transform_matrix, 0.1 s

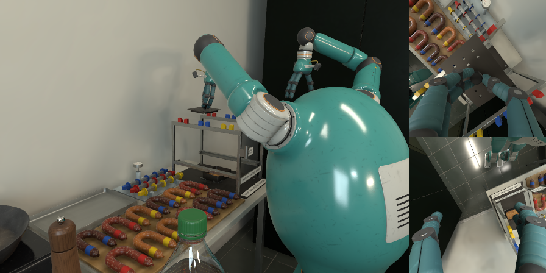R 329 -279 403, 0 0 -100, 0 100 0, 126, tips 0 -75 146, 12 74 147, -12 74 147. L 558 64 352, 7 18 -98, 94 -35 1, 11, tips 0 14 145, 12 -14 146, -12 -12 146. Base. Camera -476 757 504, 81 -54 -23, -55 -83 1
right matrix: -1.000 0.002 0.002 0.329 0.002 1.000 0.001 -0.279 -0.002 0.001 -1.000 0.403; gripper: 0.126; thumb: 0.000 -0.075 0.146; index: 0.012 0.074 0.147; middle: -0.012 0.074 0.147
left matrix: 0.345 0.936 0.073 0.558 0.919 -0.352 0.176 0.064 0.190 0.006 -0.982 0.352; gripper: 0.011; thumb: 0.000 0.014 0.145; index: 0.012 -0.014 0.146; middle: -0.012 -0.012 0.146
base: 0.000 0.000 0.000

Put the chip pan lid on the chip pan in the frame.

right matrix: -1.000 0.002 0.001 0.329 0.002 1.000 0.002 -0.279 -0.001 0.002 -1.000 0.402
left matrix: 0.345 0.936 0.074 0.556 0.919 -0.353 0.174 0.023 0.189 0.008 -0.982 0.318; gripper: 0.000; thumb: 0.000 -0.004 0.136; index: 0.012 0.000 0.140; middle: -0.012 0.004 0.139
